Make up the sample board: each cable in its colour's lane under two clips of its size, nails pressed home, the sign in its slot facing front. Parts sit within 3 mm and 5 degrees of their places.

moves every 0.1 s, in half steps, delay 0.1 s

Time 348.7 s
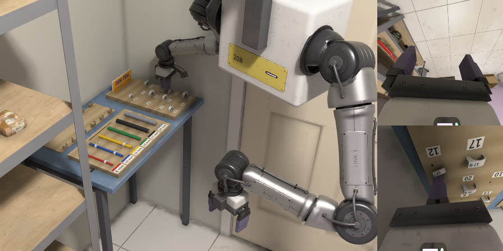C535 R478765710496600501453499412000e541688664 L530743492500600500566500425094e604705455

hold
hold
hold
hold
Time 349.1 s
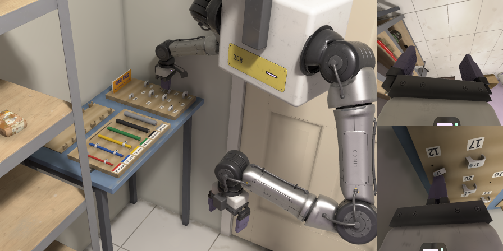C535 R478765710497600501453499412000e541688664 L530743492500600500566500425094e604705455

hold
hold
hold
hold
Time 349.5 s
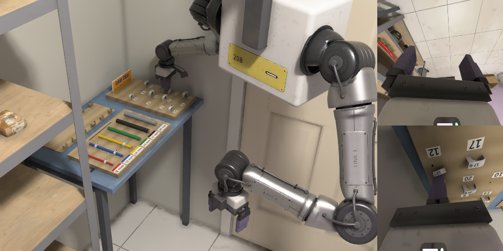C535 R478765710497600501453499412000e541688664 L530743492500600500566500425094e604705455

hold
hold
hold
hold
